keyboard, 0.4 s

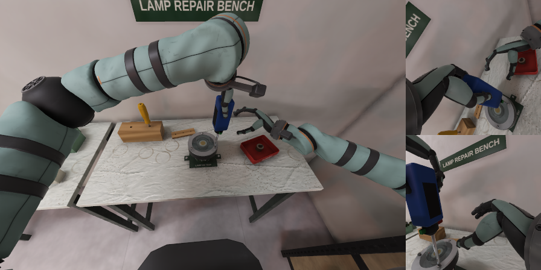R 129 337 365, -89 44 10, -7 -36 93, 63, tips 13 2 105, 18 77 105, 3 77 105. L 59 247 326, -4 100 1, -31 0 -95, 32, tips 28 -15 104, 15 -61 106, 4 -56 105. Base. Head -4 40. Camera 536, 1 74 67, 100 -1 0

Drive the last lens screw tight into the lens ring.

L> a2 w2 q15 x12 thumb -5 7 8 index 1 -6 5 middle 0 -4 2
